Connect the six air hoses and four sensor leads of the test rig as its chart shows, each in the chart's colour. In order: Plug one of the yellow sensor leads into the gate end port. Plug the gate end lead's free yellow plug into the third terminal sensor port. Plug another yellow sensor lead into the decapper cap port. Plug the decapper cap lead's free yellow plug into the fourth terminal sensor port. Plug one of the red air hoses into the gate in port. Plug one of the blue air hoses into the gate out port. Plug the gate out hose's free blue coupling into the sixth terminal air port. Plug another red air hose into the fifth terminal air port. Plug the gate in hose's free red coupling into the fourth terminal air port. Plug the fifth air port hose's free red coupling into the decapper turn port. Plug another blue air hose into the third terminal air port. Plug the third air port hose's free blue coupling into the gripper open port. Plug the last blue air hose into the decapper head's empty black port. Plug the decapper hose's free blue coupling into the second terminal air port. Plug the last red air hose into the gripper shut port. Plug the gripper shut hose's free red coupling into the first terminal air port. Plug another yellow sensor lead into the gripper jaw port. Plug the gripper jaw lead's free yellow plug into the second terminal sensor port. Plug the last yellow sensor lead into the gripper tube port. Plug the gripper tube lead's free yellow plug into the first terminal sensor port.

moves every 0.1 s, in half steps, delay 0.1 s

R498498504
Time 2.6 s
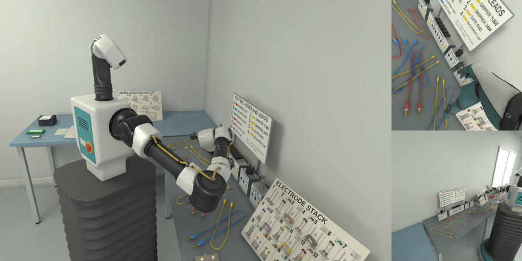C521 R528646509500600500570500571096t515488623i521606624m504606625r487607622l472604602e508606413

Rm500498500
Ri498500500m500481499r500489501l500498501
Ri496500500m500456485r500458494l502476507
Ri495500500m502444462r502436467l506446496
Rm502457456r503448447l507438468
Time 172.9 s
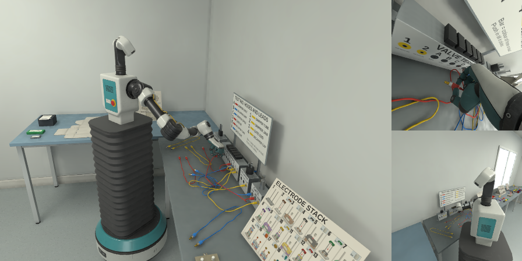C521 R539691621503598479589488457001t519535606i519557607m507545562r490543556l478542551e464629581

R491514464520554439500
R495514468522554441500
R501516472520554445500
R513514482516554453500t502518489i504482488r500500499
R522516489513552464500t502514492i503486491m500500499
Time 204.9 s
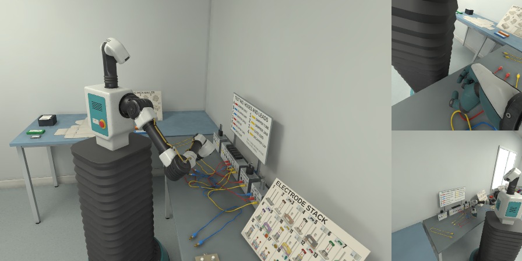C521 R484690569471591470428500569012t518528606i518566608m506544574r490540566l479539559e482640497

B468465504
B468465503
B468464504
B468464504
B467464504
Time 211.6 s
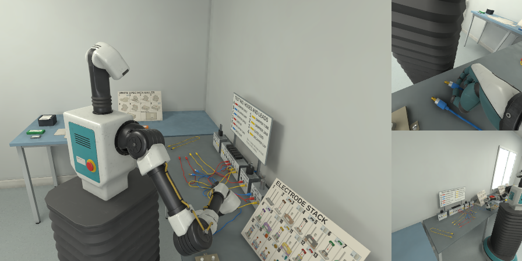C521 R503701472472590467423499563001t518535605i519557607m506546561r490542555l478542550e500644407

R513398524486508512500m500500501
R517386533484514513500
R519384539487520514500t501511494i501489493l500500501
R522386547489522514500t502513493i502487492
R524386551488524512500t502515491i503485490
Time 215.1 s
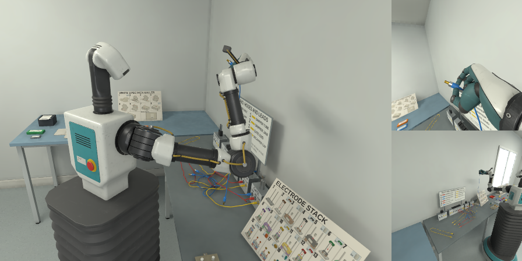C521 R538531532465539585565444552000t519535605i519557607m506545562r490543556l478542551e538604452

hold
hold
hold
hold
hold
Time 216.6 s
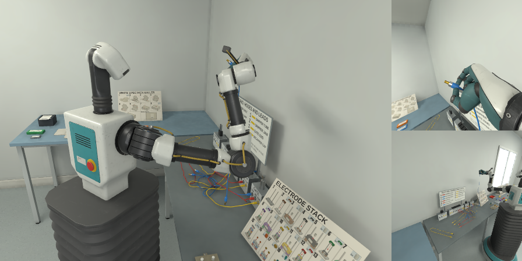C521 R538531532465539585565444552000t519535605i519557607m506545562r490543556l478542551e538604453

hold
hold
hold
hold
hold
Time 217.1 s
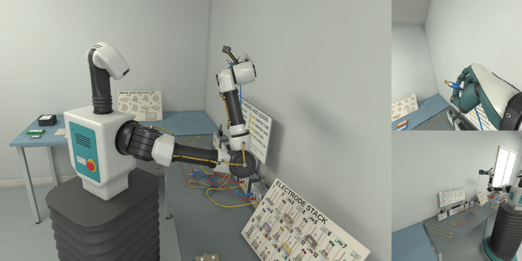C521 R538531532465539585565444552000t519535605i519557607m506545562r490543556l478542551e538604453

hold
hold
hold
hold
hold
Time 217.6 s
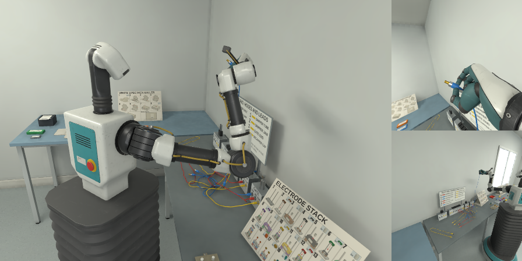C521 R538531532465539585565444552000t519535605i519557607m506545562r490543556l478542551e538604453

hold
hold
hold
hold
hold
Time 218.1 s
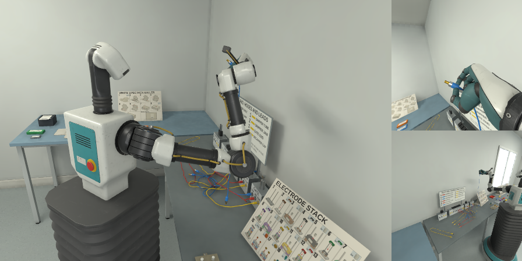C521 R538531532465539585565444552000t519535605i519557607m506545562r490543556l478542551e538604453

Rt503520488
hold
hold
hold
hold
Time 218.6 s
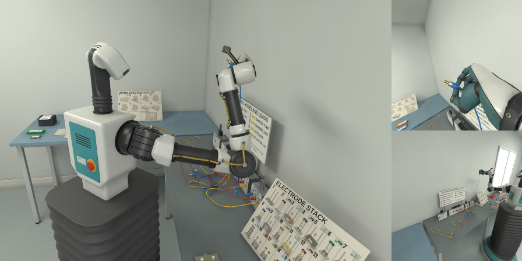C521 R538531532465539585565444552000t519535605i519557607m506545562r490543556l478542551e538604453

hold
hold
hold
hold
hold
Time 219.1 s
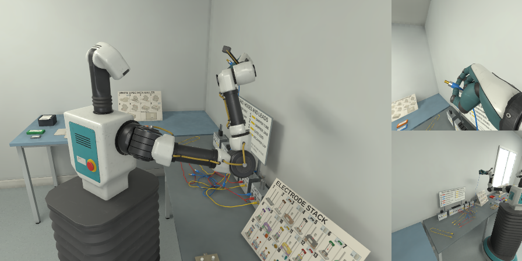C521 R538531532465539585565444552000t519535605i519557607m506545562r490543556l478542551e538604453

hold
hold
hold
hold
hold
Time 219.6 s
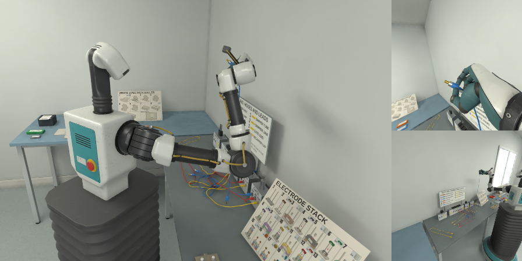C521 R538531532465539585565444552000t519535605i519557607m506545562r490543556l478542551e538604453

hold
hold
hold
hold
hold
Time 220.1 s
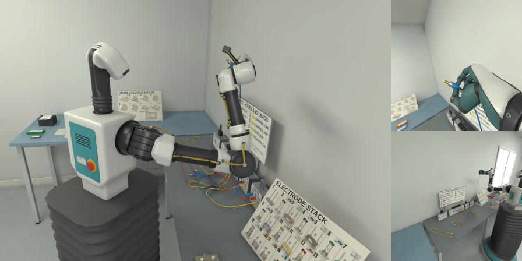C521 R538531532465539585565444552000t519535605i519557607m506545562r490543556l478542551e538604453

hold
hold
hold
hold
hold
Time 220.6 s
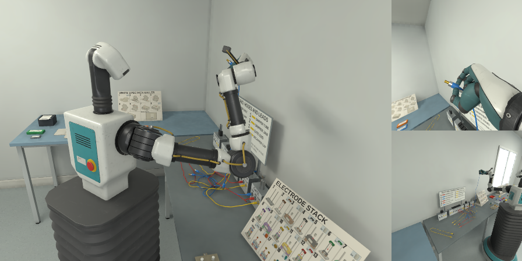C521 R538531532465539585565444552000t519535605i519557607m506545562r490543556l478542551e538604453

B501501500
B504504500
B508508499
B512513498
B516518498
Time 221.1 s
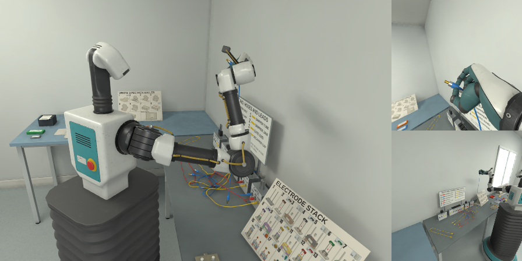C521 R537531534465539585565444552000t519535605i519557607m506545562r490543556l478542551e537604457

B521523498
Rt503518490i504483488 B525526498
Rt503514493i503486491m500501499r500501499l500500499 B528530497
Rt502509496i502490494r500501498 B531534497
Rt501508497i502492495r500501499 B535538496
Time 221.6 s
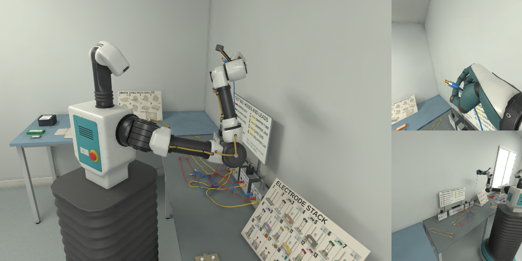C521 R533531553466539586565444551001t521535605i519557607m506546562r490544555l477542550e532604474

Rl501500500 B538541496
Ri501491495m500499501 B541544495
B543547496
B546549495
B549552495
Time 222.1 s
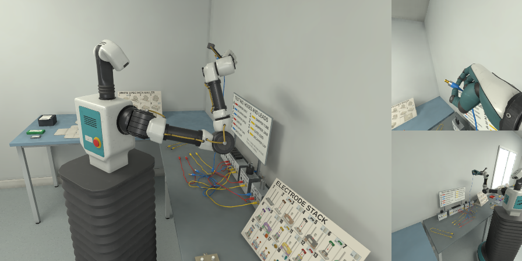C521 R526531582467539586566444550001t521534606i519557607m506545562r490544555l478542550e524604503

B550553495
B551555495
B552555494
B553556494
B552556494
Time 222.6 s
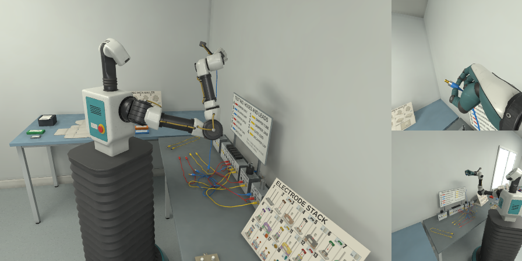C521 R519531622469539587567444549001t521534606i519557607m506545562r490544555l478542550e516604539

B553557495
B551555495
B551555495
B550553494
B549552494
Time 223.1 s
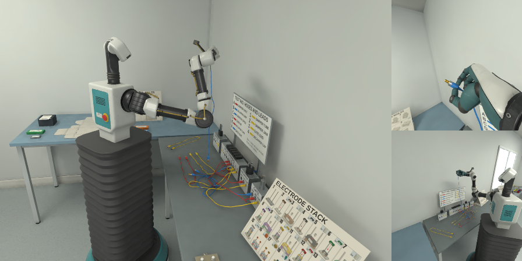C521 R514531654471539587568444547001t521534606i519557607m506545562r490544555l478542550e509604575

B547550495
B544548496
B543546496
Rt499509496r500499500l500500501 B539542496
B536539496
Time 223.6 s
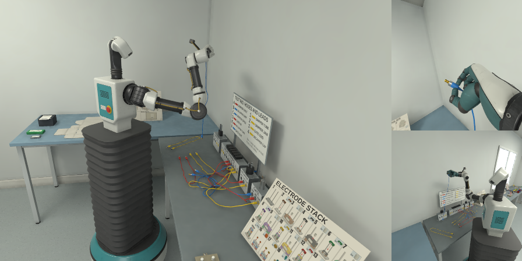C521 R509531689472539588569444546001t520534606i519557607m506545562r490543555l478542550e503604606

B533535496
B530532496
B527529497
B522524498
B518520498
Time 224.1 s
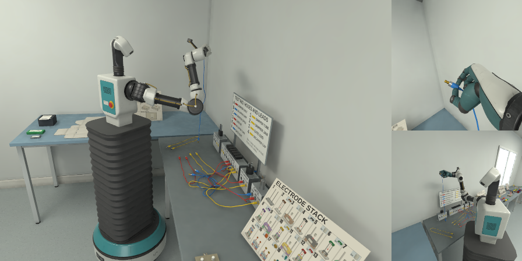C521 R507531706473539588569444546001t519534606i519557607m506545562r490543555l478542551e499604626

B514515498
R496496494500500500500 B510511499
B506506500
hold
hold
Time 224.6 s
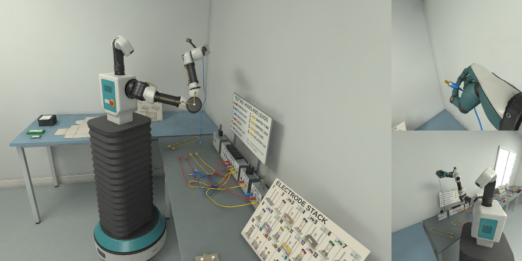C521 R506531712474539588570444545001t519534606i519557607m506545562r490543555l478542551e498603632

hold
hold
hold
hold
hold
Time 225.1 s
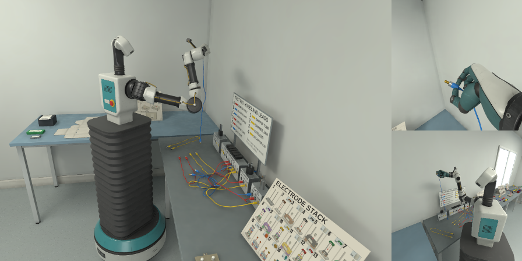C521 R506531712474539588570444545001t519534606i519557607m506545562r490543555l478542551e498604633

hold
hold
hold
R496496500
hold
